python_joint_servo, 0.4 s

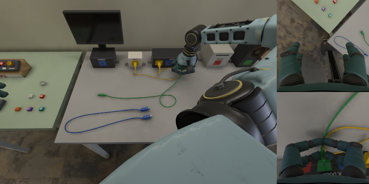R joints 35 108 -61 107 97 -61 -42, 323 -532 26, 2 -2 -100, 73 69 0, 0, tips 19 -6 109, 19 7 109, -19 11 108, -19 -12 108. L joints 120 39 -102 90 -67 97 -40, 489 173 263, 0 0 -100, 0 -100 0, 112, tips 19 66 131, 19 -66 131, -19 -66 131, -19 66 131. Torso joints 687. Base. Head -40 55. Camera 108 -48 526, 44 -37 -82, -64 -77 0
right.servo_j([0.609, 1.892, -1.069, 1.870, 1.693, -1.066, -0.731])
right.gripper.move(0.000)
right.move_thumb(0.019, -0.006, 0.109)
right.move_index(0.019, 0.007, 0.109)
right.move_middle(-0.019, 0.011, 0.108)
right.move_ring(-0.019, -0.012, 0.108)
left.servo_j([2.093, 0.678, -1.785, 1.565, -1.169, 1.695, -0.702])
left.gripper.move(0.112)
left.move_thumb(0.019, 0.066, 0.131)
left.move_index(0.019, -0.066, 0.131)
left.move_middle(-0.019, -0.066, 0.131)
left.move_ring(-0.019, 0.066, 0.131)
torso.move(0.687)
base.move(0.000, 0.000, 0.000)
head.move(-0.698, 0.961)

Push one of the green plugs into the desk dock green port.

right.servo_j([0.611, 1.858, -1.055, 1.814, 1.696, -1.077, -0.759])
right.move_thumb(0.019, -0.004, 0.107)
right.move_index(0.019, 0.003, 0.106)
right.move_middle(-0.019, 0.008, 0.106)
right.move_ring(-0.019, -0.008, 0.106)
